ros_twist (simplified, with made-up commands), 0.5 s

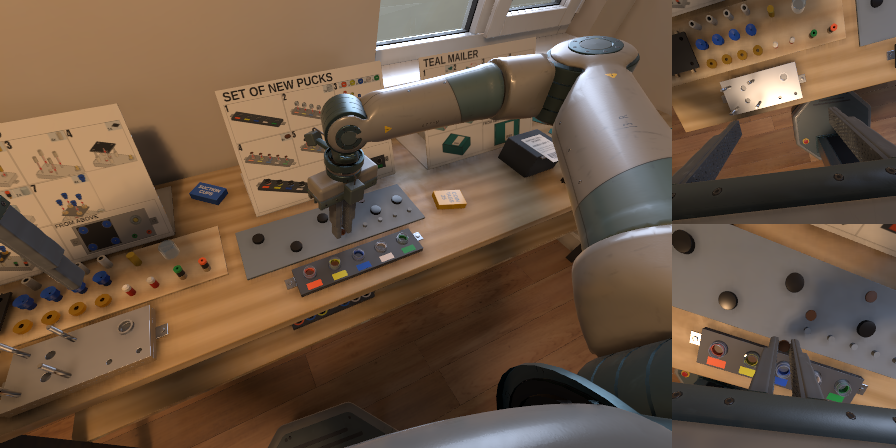R 517 -156 817, 1 0 -100, 29 -96 0, 17. L 388 296 1014, 0 0 -100, 0 -100 0, 128. Camera 129 -22 1314, 62 -19 -76, -29 -96 0

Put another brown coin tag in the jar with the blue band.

right_twist: {linear: {x: -0.067, y: -0.034, z: -0.032}, angular: {x: 0.00, y: 0.00, z: 0.00}}
right_gripper: {position: 0.012}
left_twist: {linear: {x: 0.000, y: -0.001, z: 0.000}, angular: {x: 0.00, y: 0.00, z: 0.00}}
left_gripper: {position: 0.128}
